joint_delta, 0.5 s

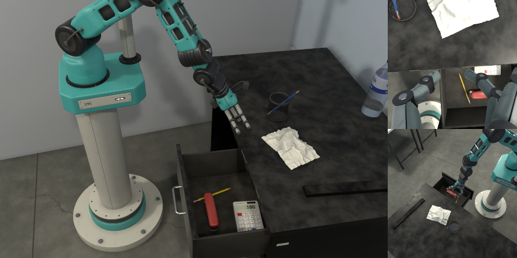R joints -50 50 106 -15 -4 60, 334 494 848, 9 52 -85, 99 -14 3, 32, tips 0 -24 122, 19 84 110, 0 23 123, -19 86 109. Camera 1241 68 1668, -72 21 -67, 27 96 0

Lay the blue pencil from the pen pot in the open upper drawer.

R384515406540490687501t500499500i500503497m500500500r500500500
